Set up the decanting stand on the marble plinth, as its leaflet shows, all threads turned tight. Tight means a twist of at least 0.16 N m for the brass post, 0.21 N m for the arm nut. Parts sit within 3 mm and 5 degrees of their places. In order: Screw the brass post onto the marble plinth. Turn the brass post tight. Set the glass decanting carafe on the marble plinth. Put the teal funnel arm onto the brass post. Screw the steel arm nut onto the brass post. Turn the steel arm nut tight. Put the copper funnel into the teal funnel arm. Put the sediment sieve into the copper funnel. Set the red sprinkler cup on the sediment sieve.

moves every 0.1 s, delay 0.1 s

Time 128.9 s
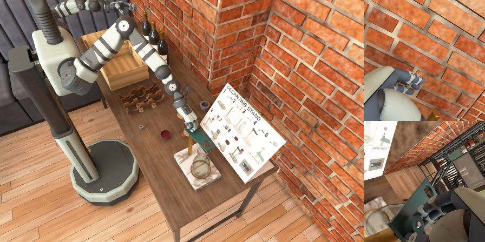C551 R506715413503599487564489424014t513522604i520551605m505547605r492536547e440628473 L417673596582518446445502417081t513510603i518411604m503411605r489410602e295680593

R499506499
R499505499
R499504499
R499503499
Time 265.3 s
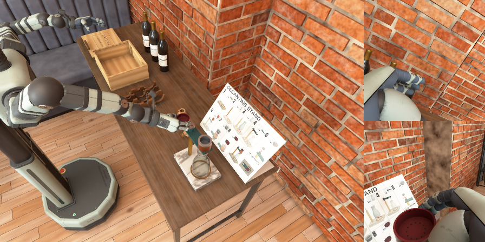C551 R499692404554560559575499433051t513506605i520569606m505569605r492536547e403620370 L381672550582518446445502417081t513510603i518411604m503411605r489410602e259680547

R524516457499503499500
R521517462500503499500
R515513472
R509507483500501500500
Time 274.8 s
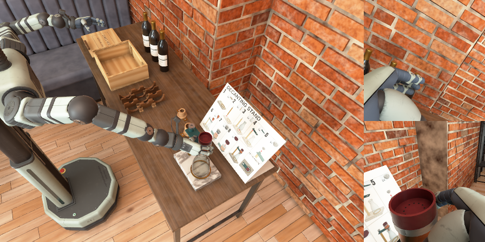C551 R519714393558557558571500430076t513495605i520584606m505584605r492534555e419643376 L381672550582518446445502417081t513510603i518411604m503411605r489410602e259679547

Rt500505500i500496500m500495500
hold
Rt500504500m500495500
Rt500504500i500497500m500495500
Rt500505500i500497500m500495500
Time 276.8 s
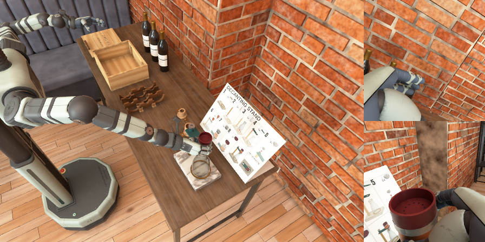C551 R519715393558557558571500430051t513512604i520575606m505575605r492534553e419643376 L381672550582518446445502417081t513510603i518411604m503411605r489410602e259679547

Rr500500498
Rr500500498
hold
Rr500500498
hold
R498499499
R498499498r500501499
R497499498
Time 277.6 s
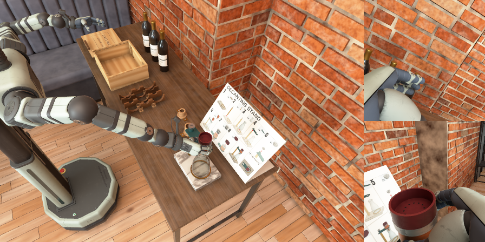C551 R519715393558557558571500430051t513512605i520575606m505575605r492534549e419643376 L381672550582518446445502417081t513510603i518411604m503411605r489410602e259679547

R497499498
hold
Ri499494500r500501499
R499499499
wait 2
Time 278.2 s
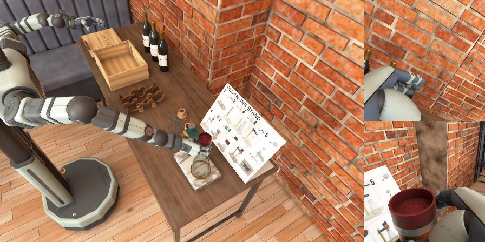C551 R519715393558557558571500430052t513511604i520575605m505575605r492536547e419642376 L381672550582518446445502417081t513510603i518411604m503411605r489410602e259679547

Rt500507499i500497500m500496500
Rt500501500i501500500m500500501
Rt500499500i500501500m500501500
hold
Rt500499500i499501500m500501499
Ri500502500m500501500
Rt500495500i500505500m500505500r500500501
Rt500488500i500508500m500508500r500499504
Rt500485500i500510499m500510500
Rr500499505
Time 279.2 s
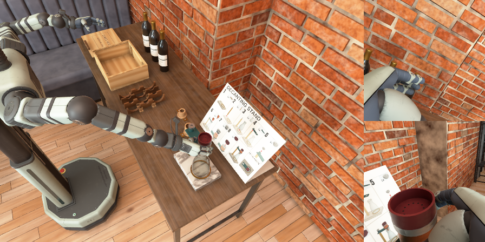C551 R519715392558557558571500429068t513502605i520584605m505582605r492535549e419642376 L381672550582518446445502417081t513510603i518411604m503411605r489410602e259679547

Rr500499505
Rt500498500i500499500m500499500
Ri500498501
Ri500498501
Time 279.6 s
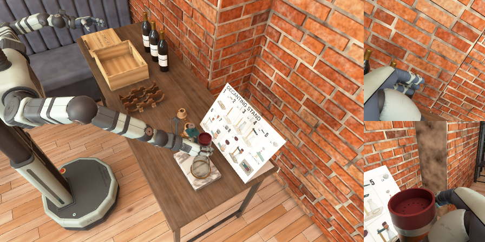C551 R519715393558557558571500430081t513493604i520587605m505587605r492534555e419642376 L381672550582518446445502417081t513510603i518411604m503411605r489410602e259679547

R496496497
R493492493
R486486487i500499500
R476479480
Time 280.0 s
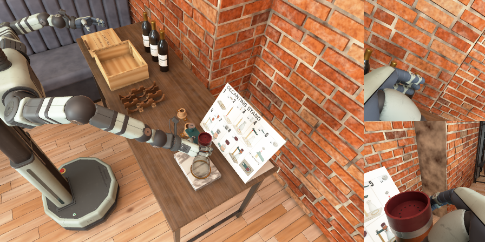C551 R516712390558557558571500430080t513493604i520586605m505586605r492534555e417639373 L381673550582518446445501417081t513510603i518411604m503411605r489410602e259679547

R462483479
R446498487500500500500
R440511495e479482485
R445515499499500500500e485488490
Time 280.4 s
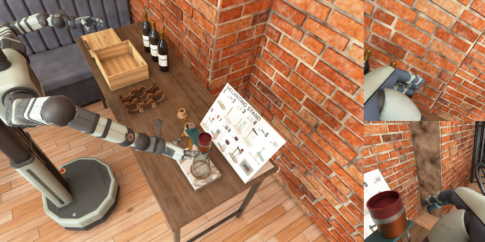C551 R500709384558557558571500429080t513493604i520585605m505586605r492534555e409631364 L381672550582518446445502417081t513510603i518411604m503411605r489410602e259679547

R459512501
R473509501
R485505500
R493502499
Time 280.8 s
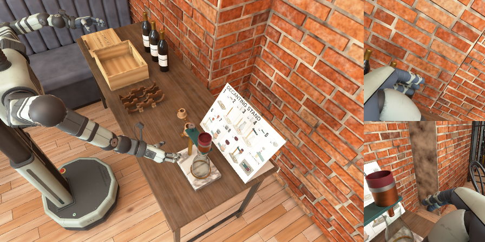C551 R484713385558558558571499429080t513493604i520585605m505586605r492534555e404627361 L381672550582518446445502417081t513510603i518411604m503411605r489410602e259679547

hold
hold
R499499500
hold
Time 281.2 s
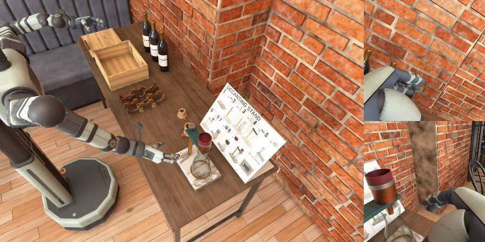C551 R483713384558558558571500429080t513493604i520585605m505586605r492534555e403627360 L381672550582518446445502417081t513510603i518411604m503411605r489410602e259679547

hold
hold
hold
hold
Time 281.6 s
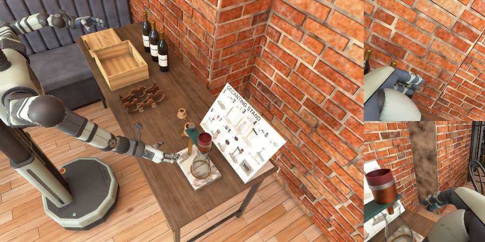C551 R483713385558558558571500429080t513493604i520585605m505586605r492534555e403627361 L381672550582518446445502417081t513510603i518411604m503411605r489410602e259679547

hold
hold
hold
hold
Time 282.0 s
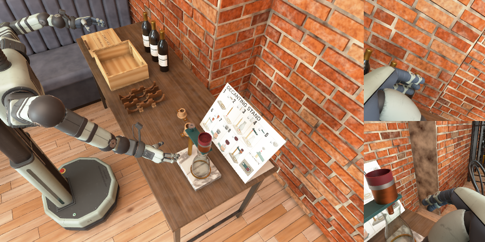C551 R483713385558558558571500429080t513493604i520585605m505586605r492534555e403627361 L381672550582518446445502417081t513510603i518411604m503411605r489410602e259679547

done
